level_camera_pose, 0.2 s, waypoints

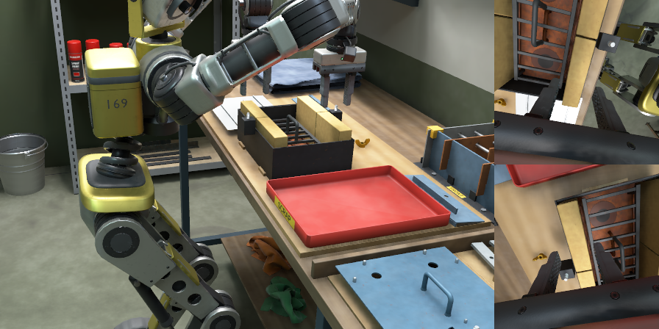R 217 431 1279, 0 100 0, -95 0 -30, 48. L 28 431 1354, 0 100 0, -96 0 -29, 48. Base. Camera 601, 1 43 91, 100 -2 0
R554608570500600500405500470048 L507608589500600500404500471048 B500500500

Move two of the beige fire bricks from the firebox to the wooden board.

R554608569500600500405500470048
